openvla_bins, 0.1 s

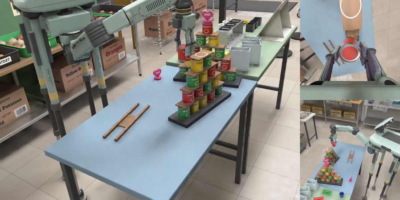R 143 -212 1268, 7 87 49, 63 34 -70, 52. Base. Camera 769, -8 -87 -48

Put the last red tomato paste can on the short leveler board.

141 119 136 128 123 125 91 128 128 128
